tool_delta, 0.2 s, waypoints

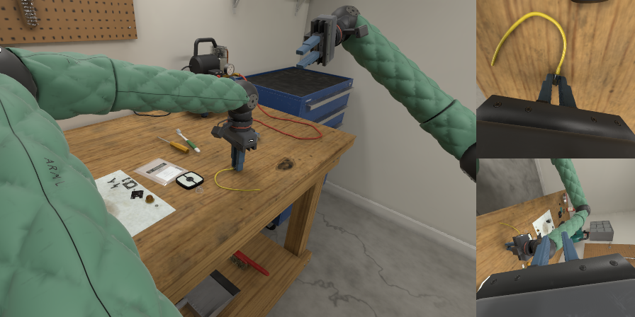R 162 97 678, -64 36 -68, -23 -93 -27, 24. L 22 412 678, 0 100 0, -55 0 84, 14. Camera 430, 3 50 87, 100 -6 0

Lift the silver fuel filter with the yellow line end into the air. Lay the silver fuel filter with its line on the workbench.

R500500500 L500500502500500500490
